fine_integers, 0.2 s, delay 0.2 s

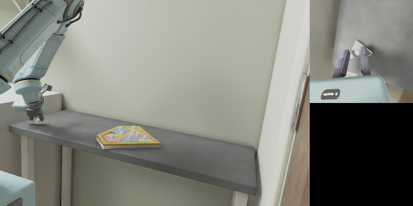R 487 175 29, 54 24 -81, 39 -92 -1, 28. Camera -265 -555 329, 93 31 -20, 34 -94 9
48689,17511,2893,-28121,-5751,-9122,2842

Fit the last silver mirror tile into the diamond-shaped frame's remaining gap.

48695,17619,2606,-28123,-5753,-9131,2842
